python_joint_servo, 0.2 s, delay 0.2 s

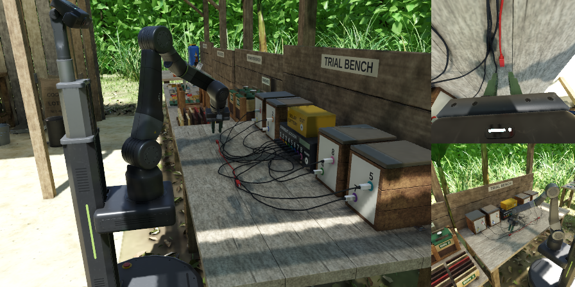R joints -39 22 95 25 50 -65, 408 301 68, 0 42 -91, -100 0 0, 23. Torso joints 325. Base. Camera 151 -1291 512, 15 94 -30, 99 -17 -3
arm.servo_j([-0.683, 0.381, 1.657, 0.438, 0.866, -1.136])
arm.gripper.move(0.023)
torso.move(0.325)
base.move(0.000, 0.000, 0.000)

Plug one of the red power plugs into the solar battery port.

arm.servo_j([-0.678, 0.391, 1.660, 0.456, 0.862, -1.161])
